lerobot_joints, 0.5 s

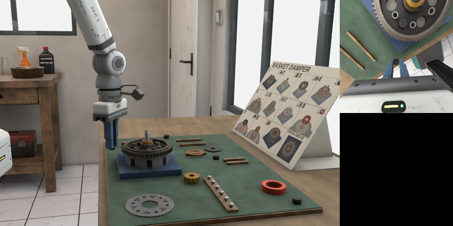R joints -46 35 118 0 27 67, 378 332 875, 0 -1 -100, -34 -94 1, 16. Torso joints 539. Base. Camera 522 -593 1155, 2 98 -21, 100 -2 0
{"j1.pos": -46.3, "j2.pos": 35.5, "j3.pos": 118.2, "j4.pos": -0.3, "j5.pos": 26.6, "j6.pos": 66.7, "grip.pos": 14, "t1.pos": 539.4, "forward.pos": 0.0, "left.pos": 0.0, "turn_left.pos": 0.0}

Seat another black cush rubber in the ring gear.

{"j1.pos": -40.0, "j2.pos": 28.4, "j3.pos": 114.2, "j4.pos": -0.1, "j5.pos": 37.5, "j6.pos": 52.4, "grip.pos": 0, "t1.pos": 539.4, "forward.pos": 0.2, "left.pos": 0.0, "turn_left.pos": 0.0}
